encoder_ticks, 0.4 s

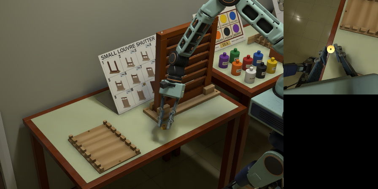R joints -22 50 11 106 44 32 50, 366 364 103, -24 43 -87, 86 50 1, 27. Torso joints 387. Base. Camera -685 1302 1169, 66 -51 -55, -61 -80 1
1795,2616,2174,3258,2545,2408,2615,27,387,0,0,2048

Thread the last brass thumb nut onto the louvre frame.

1709,2544,2128,3180,2352,2611,2597,21,387,0,0,2048
